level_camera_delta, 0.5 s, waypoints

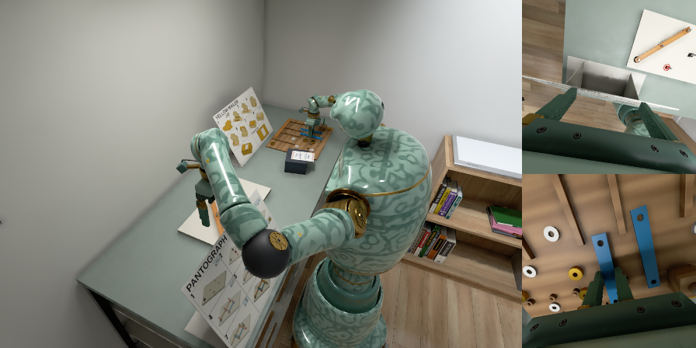R 308 908 1507, 0 100 0, 46 0 89, 21. L -119 592 580, 0 100 0, 42 0 91, 110. Base. Camera 937, 0 63 78, 100 -1 0

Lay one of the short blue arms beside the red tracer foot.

R458415439500500500479 L500500500500500499500 B500500500
